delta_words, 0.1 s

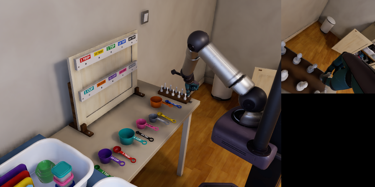R 333 857 1398, 0 100 0, 58 0 82, 0, tips 15 38 125, 16 57 126, 6 44 75, -10 40 66, -21 39 59. Base. Camera 904, 1 52 85, 100 -1 0

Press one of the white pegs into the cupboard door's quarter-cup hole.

R up 8 open 1t501504499i501496499m500500500r500500500l500500500 B500500500
